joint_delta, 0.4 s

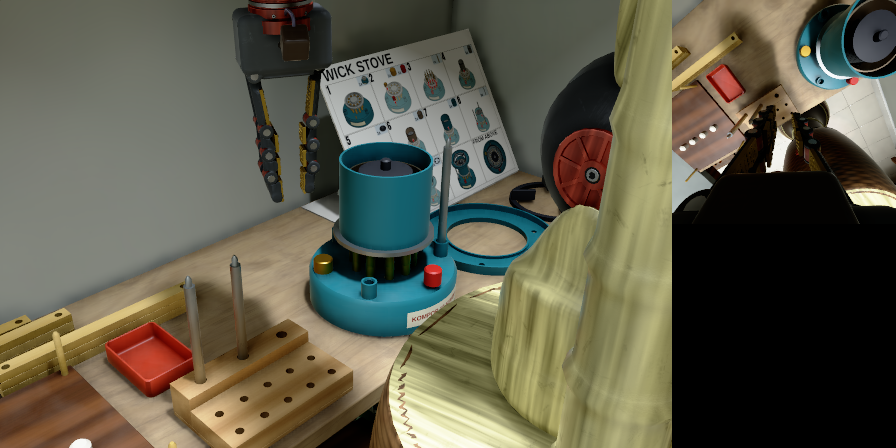R joints 10 -10 32 117 -2 41 26, 413 -70 257, 0 -2 -100, -57 -82 2, 24. Torso joints 273. Camera -80 435 564, 57 -68 -46, -77 -64 -1

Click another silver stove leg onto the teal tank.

R398526522492513459592500
